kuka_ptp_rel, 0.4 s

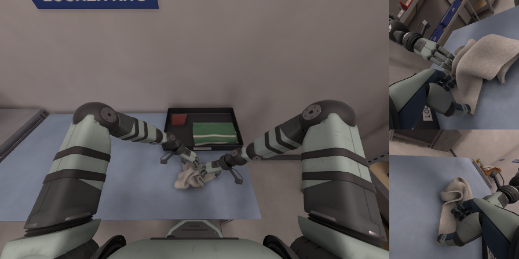R joints 112 20 16 115 -18 -5 -100, 376 -78 816, 0 5 -100, 1 100 5, 52, tips 12 7 104, 18 71 106, 3 71 105, -10 72 102. L joints 107 9 23 93 -15 -24 -98, 434 24 815, 0 -3 -100, 24 97 -3, 51, tips 12 -7 105, 18 -71 105, 3 -71 105, -11 -71 102. Torso joints 739. Base. Head 0 50. Camera 131 0 1467, 64 0 -77, 0 -100 0

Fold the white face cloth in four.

R: PTP_REL {A1 -0.02, A2 -0.02, A3 0.02, A4 -0.07, A5 0.01, A6 -0.05, A7 0.04}
R: GRIP(50.3)
R: SET_thumb({thumb_x 0.7, thumb_y 0.9, thumb_z -0.1})
R: SET_middle({middle_x 1.0, middle_y 0.9, middle_z 0.5})
L: PTP_REL {A1 -0.11, A2 0.02, A3 -0.05, A4 -0.10, A5 -0.05, A6 -0.03, A7 -0.05}
L: GRIP(42.8)
L: SET_thumb({thumb_x 0.8, thumb_y -7.9, thumb_z 0.0})
L: SET_index({index_x 0.2, index_y 5.1, index_z 0.0})
L: SET_middle({middle_x -0.2, middle_y 3.3, middle_z -1.0})
L: SET_ring({ring_x 0.3, ring_y 4.5, ring_z -0.2})
